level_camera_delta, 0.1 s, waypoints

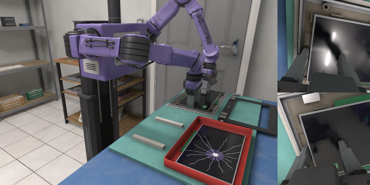R 257 368 852, 8 99 10, 55 -13 83, 60. L 372 368 1025, -8 99 -11, -55 -13 -82, 60. Base. Camera 400, 0 35 94, 100 1 0

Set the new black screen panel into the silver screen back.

R498478499500499500500 L502478501499499500500 B500500500
